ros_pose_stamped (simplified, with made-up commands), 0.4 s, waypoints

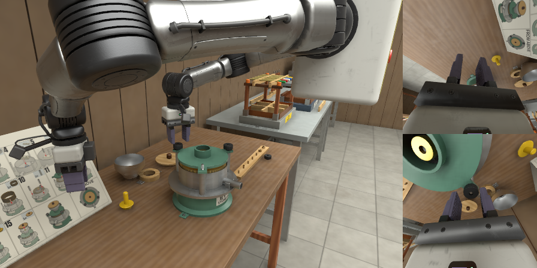R 431 140 200, 1 0 -100, 49 87 1, 40. L 465 484 189, 0 0 -100, 73 -69 0, 30. Base. Camera -71 789 505, 50 -79 -34, -84 -54 1
right_pose: {position: {x: 0.4306, y: 0.1403, z: 0.1997}, orientation: {x: 0.255, y: 0.967, z: 0.002, w: 0.006}}
right_gripper: {position: 0.0395}
left_pose: {position: {x: 0.4655, y: 0.4845, z: 0.1891}, orientation: {x: 0.918, y: 0.396, z: 0.000, w: 0.001}}
left_gripper: {position: 0.0296}
base: {forward: 0.0000, left: 0.0000, turn_left: 0.000}

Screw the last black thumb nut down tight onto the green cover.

right_pose: {position: {x: 0.4113, y: 0.0923, z: 0.2127}, orientation: {x: 0.053, y: 0.999, z: 0.001, w: 0.008}}
right_gripper: {position: 0.0505}
left_pose: {position: {x: 0.4649, y: 0.4840, z: 0.1889}, orientation: {x: 0.918, y: 0.396, z: -0.001, w: 0.001}}
base: {forward: -0.0001, left: 0.0001, turn_left: 0.000}
